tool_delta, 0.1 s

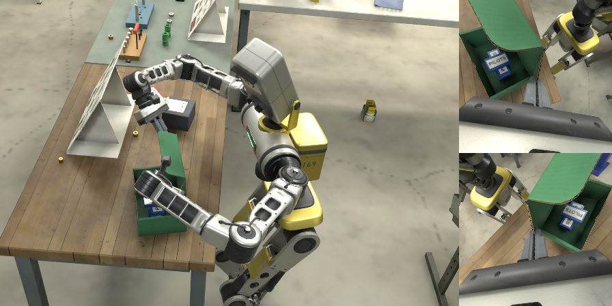R -137 1151 1431, 51 78 -37, -61 3 -79, 2. L -76 1151 1139, 32 77 55, 88 -2 -48, 2. Base. Camera 2199, 5 65 76, 100 -7 0

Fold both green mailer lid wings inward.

R503514502519500474498 L502486502481499525498 B500500500
